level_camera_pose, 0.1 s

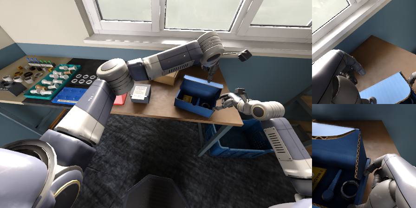R 345 488 408, -49 82 29, 48 -3 88, 43, tips 20 7 125, 16 87 125, 6 44 73, -10 41 64, -21 40 58. L 267 332 458, 22 97 7, -42 16 -89, 30, tips 15 -15 124, 15 -78 126, 6 -44 74, -10 -40 66, -22 -39 59. Base. Head 10 50. Camera 575, 0 77 64, 100 0 0
R586622352451582529548497588043t500500500i500500500m500500500r500500500l500500500 L567583364522597507458516411030t500500500i500500500m500500500r500500500l500500500 B500500500 E500500

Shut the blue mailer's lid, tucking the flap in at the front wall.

R586625352451583526547500588043t495500500i499498501l501500499 L567587364522597508458517411031t500501500i500499500r500500499
